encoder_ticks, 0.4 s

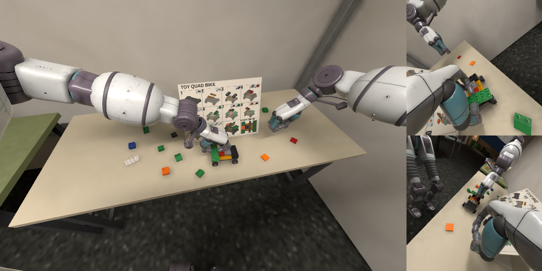R joints 117 59 -100 92 126 -69 -83, 682 -290 128, 1 0 -100, -27 96 0, 0, tips 23 51 131, 31 64 134, 9 55 83. L joints 122 41 -117 121 70 -32 10, 570 -7 69, 4 2 -100, -23 97 1, 13, tips 24 -34 134, 27 -79 136, 9 -56 79. Torso joints 419. Base. Head 6 51. Camera 218 9 606, 63 7 -77, 11 -99 0
3375,2719,907,3097,3480,1258,1102,0,23,51,131,31,64,134,9,55,83,3439,2514,717,3422,2845,1687,2163,13,24,-34,134,27,-79,136,9,-56,79,419,0,0,2048,2119,2625

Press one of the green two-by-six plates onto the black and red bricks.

3375,2719,907,3096,3480,1257,1101,0,23,48,132,30,67,135,9,55,78,3437,2510,718,3413,2865,1688,2162,0,26,-49,127,29,-65,129,9,-56,79,419,0,0,2048,2119,2625
